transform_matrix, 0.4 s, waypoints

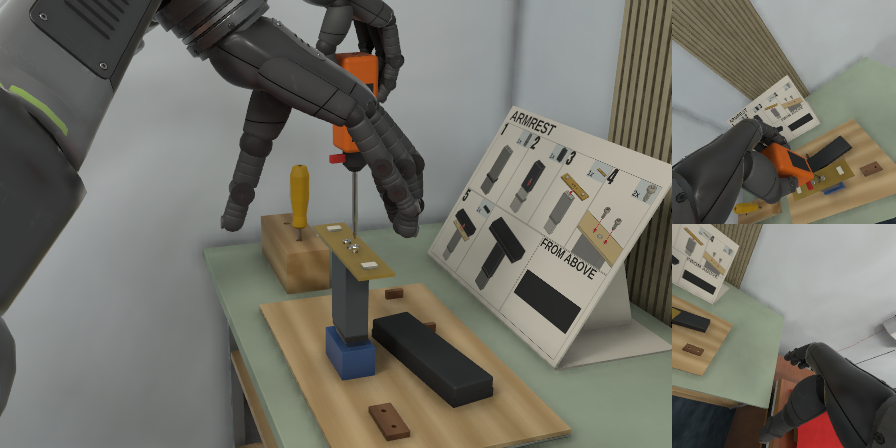R 556 -63 1060, 0 0 -100, 100 0 0, 96, tips 15 -12 123, 21 106 124, 4 106 125, -13 107 122, -28 104 102. L 623 282 1085, -1 -1 -100, -95 -31 1, 36, tips 14 -20 124, 22 -71 125, 5 -71 125, -13 -70 121, -27 -68 109. Camera 527 -570 1236, 8 94 -34, 100 -8 0
right matrix: 0.000 1.000 -0.002 0.556 1.000 0.000 -0.002 -0.063 -0.002 -0.002 -1.000 1.060; gripper: 0.096; thumb: 0.015 -0.012 0.123; index: 0.021 0.106 0.124; middle: 0.004 0.106 0.125; ring: -0.013 0.107 0.122; little: -0.028 0.104 0.102
left matrix: 0.305 -0.952 -0.005 0.623 -0.952 -0.305 -0.008 0.282 0.006 0.007 -1.000 1.085; gripper: 0.036; thumb: 0.014 -0.020 0.124; index: 0.022 -0.071 0.125; middle: 0.005 -0.071 0.125; ring: -0.013 -0.070 0.121; little: -0.027 -0.068 0.109

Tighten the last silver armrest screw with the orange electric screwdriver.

right matrix: 0.000 1.000 -0.001 0.556 1.000 0.000 -0.001 -0.063 -0.001 -0.001 -1.000 1.060
left matrix: 0.263 -0.965 -0.007 0.623 -0.965 -0.263 -0.008 0.278 0.006 0.009 -1.000 1.085; gripper: 0.021; thumb: 0.018 -0.059 0.110; index: 0.021 -0.051 0.119; middle: 0.005 -0.062 0.123; ring: -0.012 -0.063 0.119; little: -0.027 -0.067 0.109
